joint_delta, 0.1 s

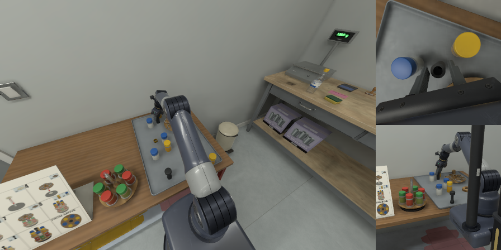R joints 4 69 38 15 59 -48, 764 6 63, 27 21 -94, 61 -79 0, 42. Torso joints 501. Base. Camera 15 117 708, 63 -31 -71, -45 -89 0

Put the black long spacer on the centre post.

R500500501500500500478
